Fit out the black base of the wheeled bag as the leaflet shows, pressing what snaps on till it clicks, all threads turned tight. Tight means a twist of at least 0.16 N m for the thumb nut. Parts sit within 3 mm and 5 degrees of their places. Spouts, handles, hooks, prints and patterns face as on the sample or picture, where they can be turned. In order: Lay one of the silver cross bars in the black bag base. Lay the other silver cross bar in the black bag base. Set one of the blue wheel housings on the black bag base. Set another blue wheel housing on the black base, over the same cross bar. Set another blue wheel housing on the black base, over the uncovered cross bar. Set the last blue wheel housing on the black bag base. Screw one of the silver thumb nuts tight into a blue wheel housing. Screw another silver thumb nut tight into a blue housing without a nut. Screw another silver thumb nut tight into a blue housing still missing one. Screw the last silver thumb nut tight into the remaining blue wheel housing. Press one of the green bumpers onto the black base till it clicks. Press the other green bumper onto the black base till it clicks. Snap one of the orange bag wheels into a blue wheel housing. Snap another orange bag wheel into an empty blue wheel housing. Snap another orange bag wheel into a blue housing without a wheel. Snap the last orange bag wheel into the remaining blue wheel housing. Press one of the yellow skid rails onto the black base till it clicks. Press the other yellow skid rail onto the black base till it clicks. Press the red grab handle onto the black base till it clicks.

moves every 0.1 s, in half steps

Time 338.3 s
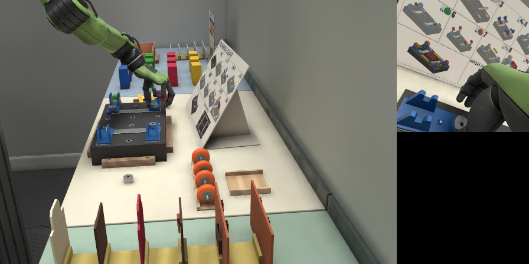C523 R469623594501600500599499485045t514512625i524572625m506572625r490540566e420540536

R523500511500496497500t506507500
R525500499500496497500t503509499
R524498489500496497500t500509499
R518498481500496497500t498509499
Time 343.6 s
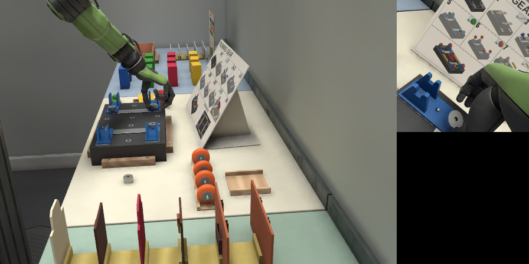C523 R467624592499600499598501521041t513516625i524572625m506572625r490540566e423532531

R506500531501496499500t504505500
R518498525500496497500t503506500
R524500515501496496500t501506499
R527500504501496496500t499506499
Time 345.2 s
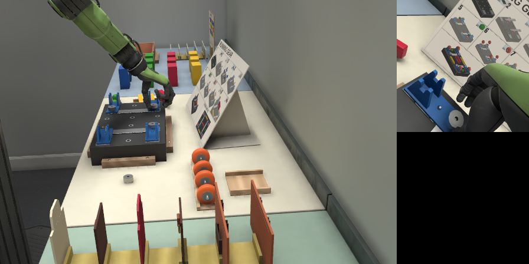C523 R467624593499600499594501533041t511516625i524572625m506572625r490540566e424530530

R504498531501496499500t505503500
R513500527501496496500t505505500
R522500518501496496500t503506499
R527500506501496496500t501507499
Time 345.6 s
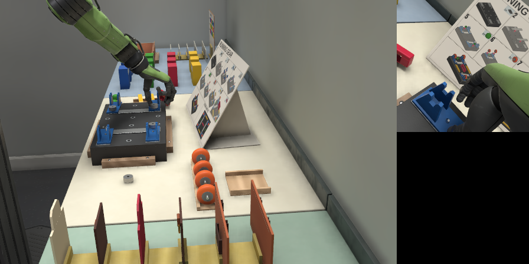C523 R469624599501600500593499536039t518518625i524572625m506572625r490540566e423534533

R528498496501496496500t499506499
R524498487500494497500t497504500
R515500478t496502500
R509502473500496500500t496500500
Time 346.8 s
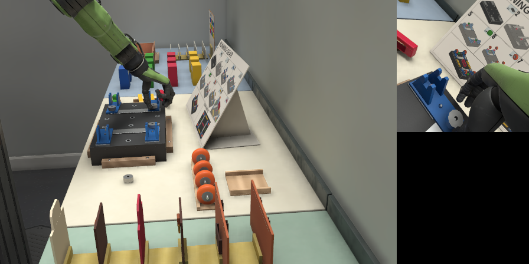C523 R467624593500600499589501545040t511517625i524572625m506572625r490540566e425529529

R498498531503496497500t506502500
R509498528501496496500t505505500
R519500521501496496500t503506500
R526500511501496496500t500507500
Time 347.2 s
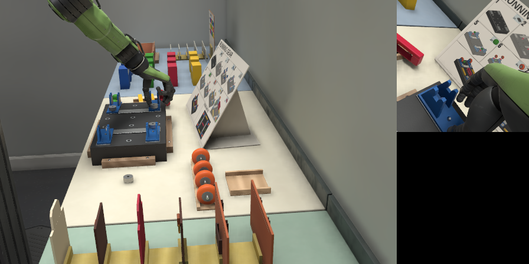C523 R468624599502600500588498547039t518517625i524572625m506572625r490540566e424532532

R527498501501496496500
R527498489501496499500t497505499
R521500481501496499500t496503499
R512502473500494500500t495500499
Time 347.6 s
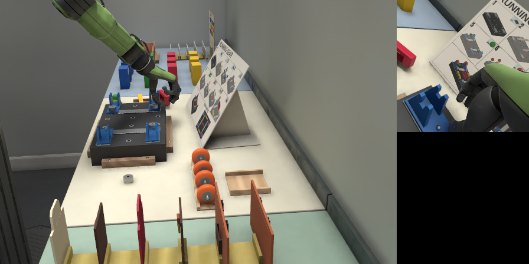C523 R473624598504600502587496550031t518525624i524572625m506572625r490540566e426530532

R502502472499494501500
R491502475497496503500t496495500
R481502482499496504500t498495501
R474500489499496504500t499495501
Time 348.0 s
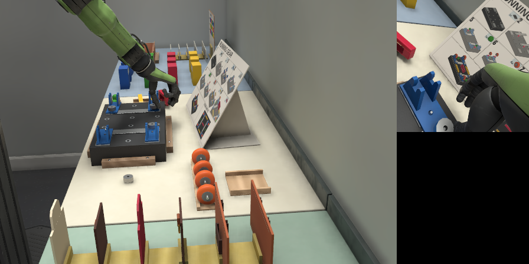C523 R473624593502600501585498553031t513525623i524572625m506572625r490540566e427527530

R470500499497496503500t501494501
R472500512499496501500t502495501
R475500512t504496501
R477498503500498503500t505499501
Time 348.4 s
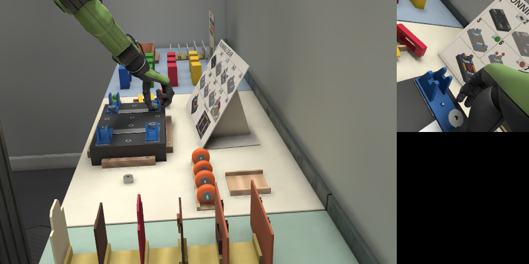C523 R467624593500600500583500555039t512517625i524572625m506572625r490540566e426527529

R484500496t505502500
Rt502503500
hold
Rt499502499
hold
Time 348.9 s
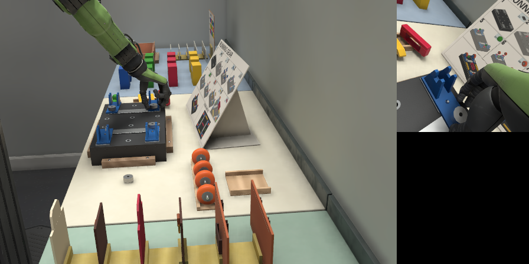C523 R465624593499600499583501556036t516521624i524572625m506572625r490540566e425526528

R499498499500496500500t499504499i499499500m500499500
R496498499500490500500t500508499i499497499m500497499r500500498
R496498499500480500500t500500501i500499500m500499500r499500500
R496498499501468499500t500503500i500498500m500498500r500500499
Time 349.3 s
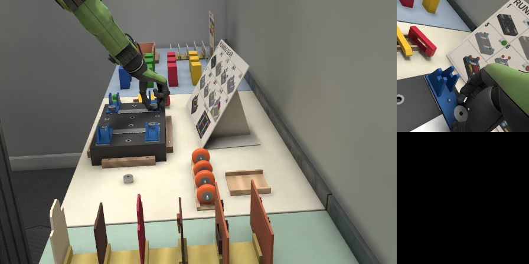C523 R464624593500600499576501564031t515524624i524570625m506570625r490540565e426525528

R496498499503466497500t501507499i500496500m500496500r500500497
R499500499503474497500t500499500i500500501m500500501r500500501
R499500499501484499500r500500502
Rt499495500i500502500
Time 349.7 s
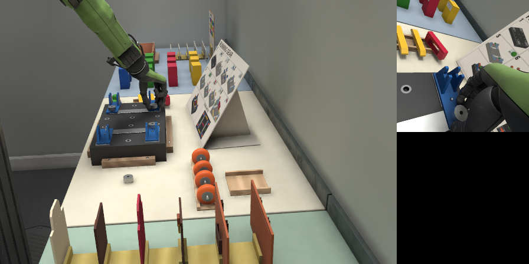C523 R464624593501600501565499576029t515525624i524569626m506569626r490540565e427523527

Rt500498501m500501500
hold
Rt500501500
R499500501t500507500i500495500m500494500
hold
R500500503t500506500i500495500m500494500
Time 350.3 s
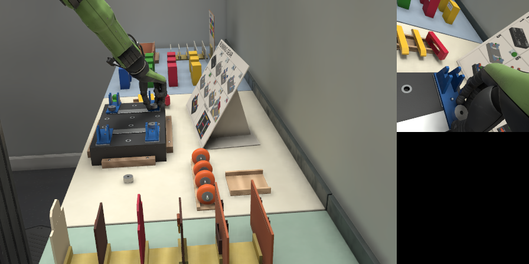C523 R463624593501600501565499576024t515527625i524566625m506566626r490540566e427523527

Rt500501499i500495500m500494499
Ri500495500m500494499
R499500501500500500500i500497500m500499499
Rt501516496i499495498m500494497r500500499
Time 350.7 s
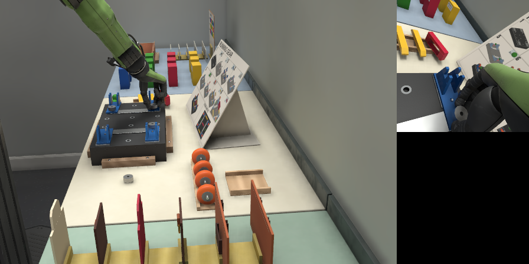C523 R464624593501600501565498576021t515526624i524562626m506563625r490540566e427523527

Rt503530490i498490495m499488494r500500497
R500500500t505538484i497485494m499483492
Rr500500497
R500500503499506501500i498484494r500500497
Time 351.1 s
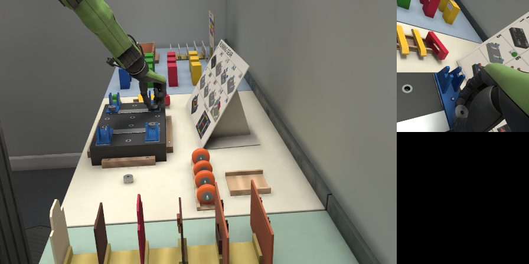C523 R464624593501600501565498576017t514530624i523562625m506562625r490540562e427523527

R500500503497520503500t505534485m499482492
R500500503496538504500r500500497
R500500503497556506500
R501498501499568504500t506535484r500501497
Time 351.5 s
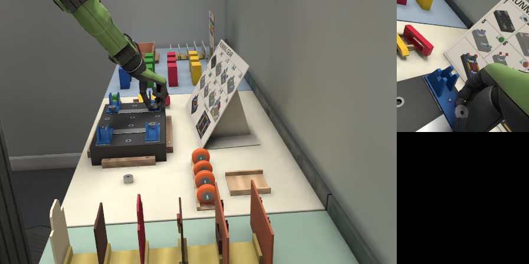C523 R464624593498600499585502552017t513530624i524561625m506562625r490540559e425526528

R501498501499572501500
R500500500499572501500
R499498501500570500500m499482491r500501499
R499498499499570499500
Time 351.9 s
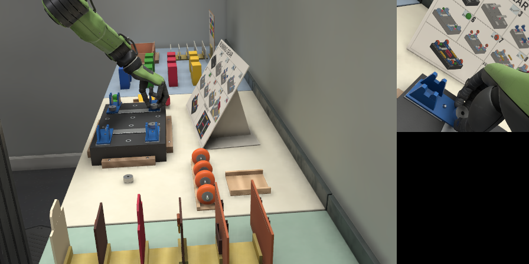C523 R464624593498600500600502502016t511530624i525559624m507564626r490542557e421535531

R499500499500570497500t508532487i497488496r500501499
R499500499500562497500t511535485i496487495m497480490r500501499
R496500499500548497500
R496498499499530499500t514534484m499480490
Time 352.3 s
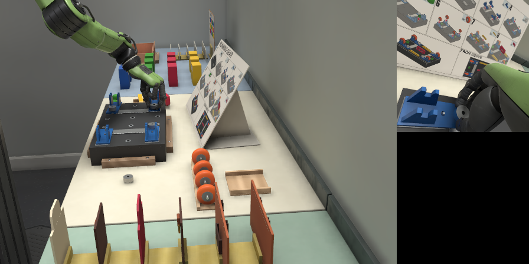C523 R464624593500600501593500463015t510532624i523561625m503563625r490543556e417543538

R499498499499514499500i497485494
hold
hold
hold
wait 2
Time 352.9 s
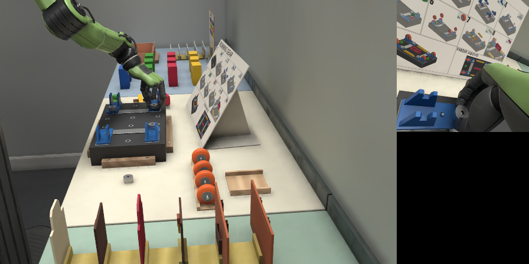C523 R464624592500600500592500460016t511531624i523561625m506563625r490543556e416544539

R496498502t514534484
R496498502500502500500
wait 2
Rt507518494i499491497m499490496
R497500503t499500500i500499500m500499500
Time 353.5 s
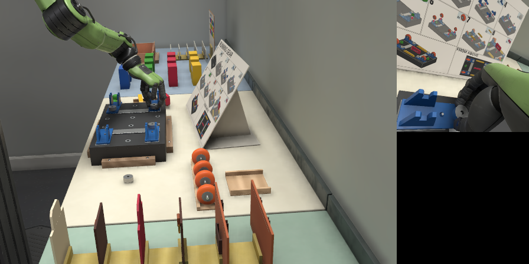C523 R464624593500600500592500460017t513530624i524561625m506563626r490543556e416544539

Rt499498500i500501500m500501500
Rt500498500i499503500m500502500
Rt501497500i499504500m500503500
Rt502493500i499507500m500506499r500499502
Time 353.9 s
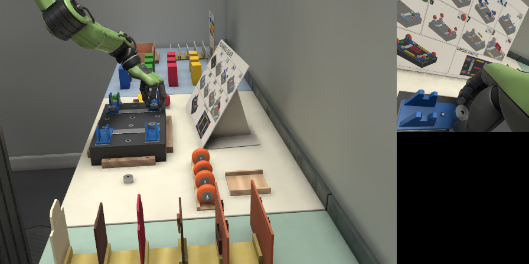C523 R464624593500600500591500459024t512527624i523566625m506567626r490543556e416544540

Rt502495500i500507500m500506499r500498506
Rt502497500i500503500m500502500r500497507
Rr500499506
Rt501500500r500500504
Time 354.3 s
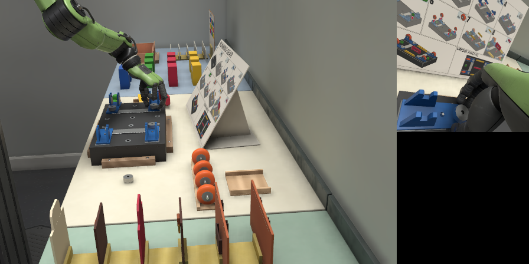C523 R464624593500600500591500459032t514523624i523570625m506570626r490540564e416545540

Rr500500503
hold
hold
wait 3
R500498500500492500500
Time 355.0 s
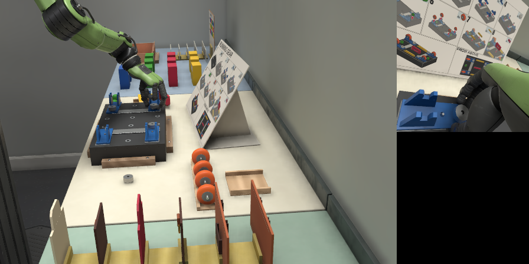C523 R464624593500600500591500460032t514523624i523570625m506570626r490540566e416545540

R500498500499478501500
R500500500500460503500
R500500500500444503500
R499500501500434503500
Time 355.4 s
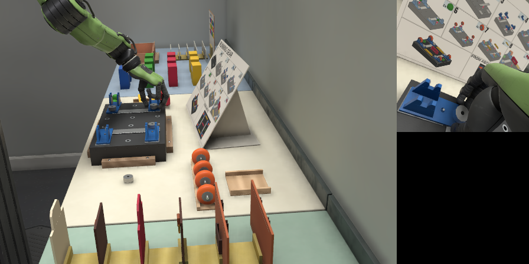C523 R464624593498600499600502491032t514523624i523570625m506570626r490540566e418539535

R499500501500430503500
R499500501501430501500
R497500500500432500500
R497500500501430499500
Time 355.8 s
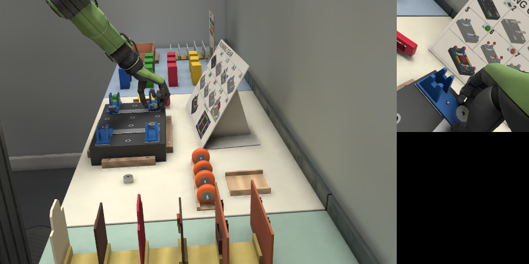C523 R463624593498600498591503542032t514523624i523570625m506570626r490540566e423530529

R499500501503430497500
R500500500504440496500
R499498501504454496500
R497498500503470497500
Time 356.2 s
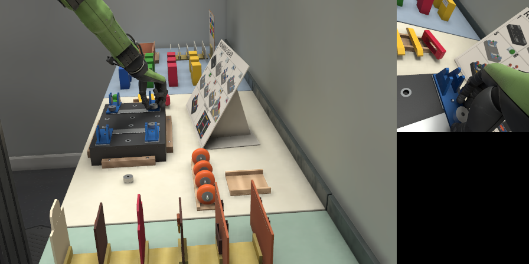C523 R463624593501600500569499573032t514523624i523570625m506570626r490540566e427524527

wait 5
R500500500
hold
hold
R503502497501498501500t501504501i500495500m500494500
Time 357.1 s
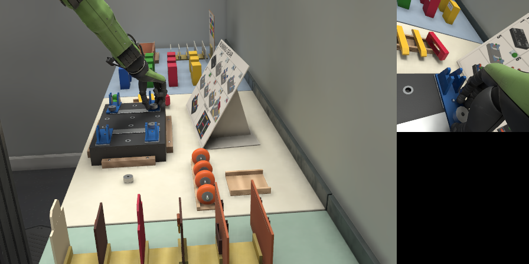C523 R463624593502600500565499576032t514523624i523570625m506570626r490540566e427523527

R504502496
Rt500504500i500495500m500494499
R500500500500500500500t500506500i500495500m500494500
Ri500495500m500495500
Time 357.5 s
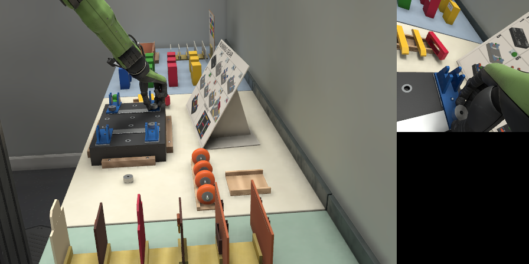C523 R464624592501600501564498577022t515527625i523564625m506564625r490540566e427523527

Rt500500499i500497500m501500500
Rt501514496i499494498m500494497r500500499
Rt503527490i498488496m499487494r500500497
Rt504536484i498483493m499482491
R499498501500502500500r500500497
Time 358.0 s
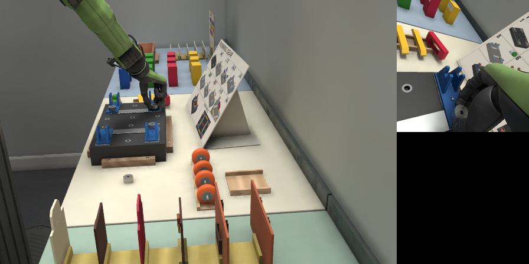C523 R464624592501600501564498577017t515530624i524562625m506561625r490540563e427523527

R500498503499514501500t504535485i497482493r500500497
R500498503497530503500
R501498501497548506500t504535484i496483493r500500497
R501498501497562506500
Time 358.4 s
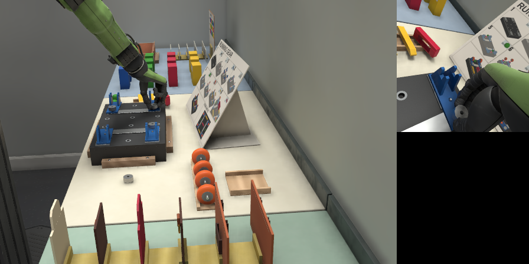C523 R464624593499600500579501562016t512530624i524560625m507562625r490540560e426525527

R500498500497568503500t508536484m498482491r500501497
R501498499499570501500
R500498497499570499500t515536484i497487494m498480490r500501498
R500498497499572499500
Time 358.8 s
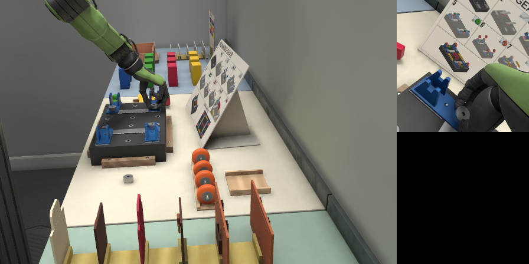C523 R464624593497600500599503516014t506531623i524558624m505562625r490541557e421533530

R498498496499572499500t518536484i497487495r500501499
R497498497500568497500
R497498503500556497500t518534484i496482493m501487493r500502499
R499498507500540497500t517532485i496479491m501491496
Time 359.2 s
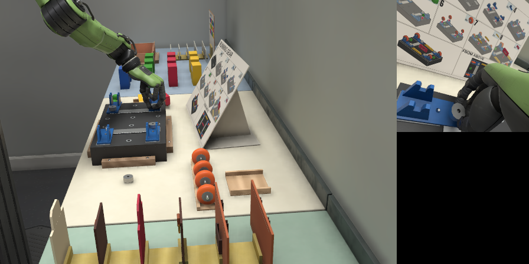C523 R464624591499600501596501472008t509534623i525562626m504553621r490542556e417542536

R500498511499520499500t517531485i495477490m501497499
hold
hold
hold
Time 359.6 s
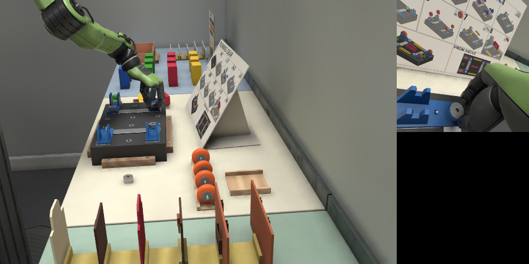C523 R463624590500600499591500459005t509537622i519562625m506551621r490544555e416544539

R503498514t514522491i501482493m500499500
Rt505508498i501494498
Rt500499500i499501500m500501500
Rt500498500i499502500m500503500
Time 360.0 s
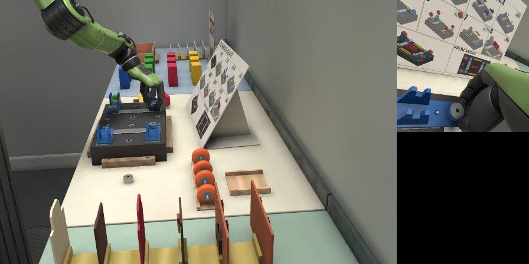C523 R464624591500600499591500459007t508535622i520564625m506551621r490544555e416544539

Rt501497500i499503500m500504500
Rt502497500i499503500m500505500
Rt505490501i501508500m501516503r500498504
Rt507489502i503506500m501520504r500499505
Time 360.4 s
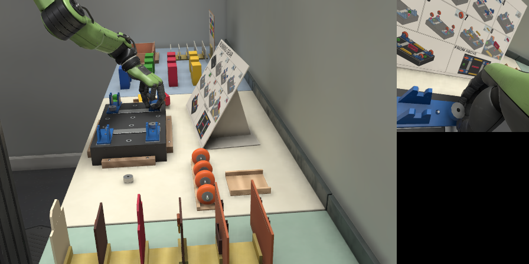C523 R463624591500600500591500459015t509531622i519567626m505554621r490544555e416544539

Rt505493502i502502500m501519504r500499505
R500502500500500500500t502498501i503498500m501507502r500499505
Ri502498500m500499501r500499505
Rm500496500r500499504
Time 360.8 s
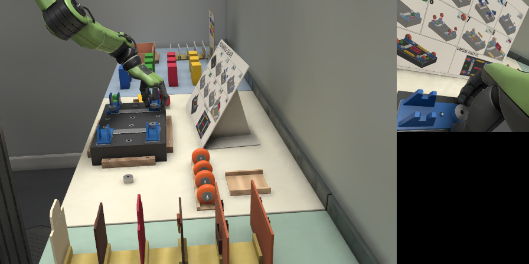C523 R464624593500600500591500459034t514523624i523570626m507574626r490541564e416544539

Rm500497500
R500500500r500499501
hold
hold
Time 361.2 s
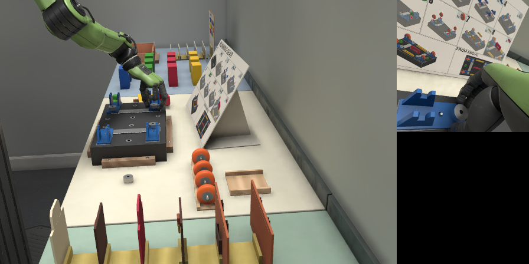C523 R464624592500600500591500459033t514523624i524570626m507571626r490540566e416544539

R500498500500498500500
R500500500500486500500
R501500501500470503500
R501500501500450503500
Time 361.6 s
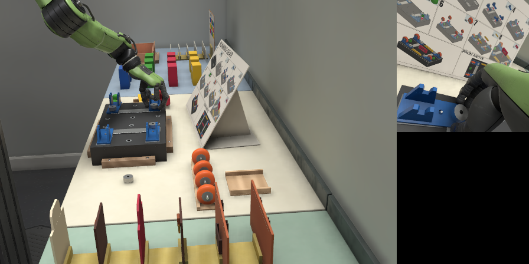C523 R464624592499600500597501474032t514523624i524570626m507571626r490540566e417542537

R500500503500438503500
R499500501500432503500
R499500501501430501500
R500500503500430500500
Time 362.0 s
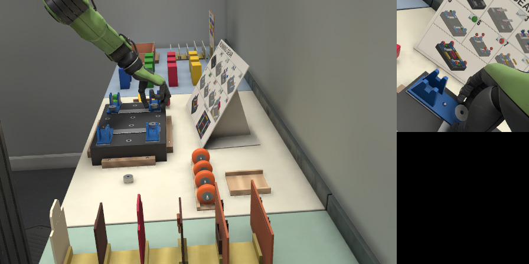C523 R464624593498600499597503524032t514523624i524570626m507571626r490540566e421533530

R500500503501430499500
R499500501503430497500
R497500500504434496500
R497500500504446496500
